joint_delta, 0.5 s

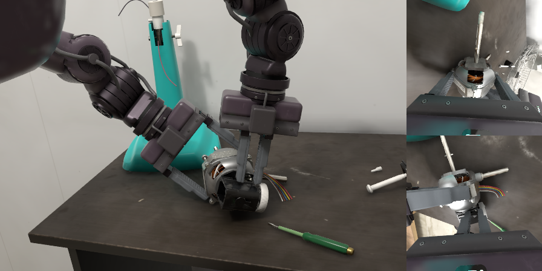R joints 81 1 -122 42 -58 30 119, 567 -39 815, -15 19 -97, 32 -92 -23, 15. L joints 65 23 -102 55 -25 26 152, 599 19 801, 15 -71 -69, 34 -61 71, 89. Torso joints 776. Camera -6 -212 1127, 86 36 -37, 34 -93 -11

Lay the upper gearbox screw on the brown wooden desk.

R499497499496499502499490 L497491494489494500501490
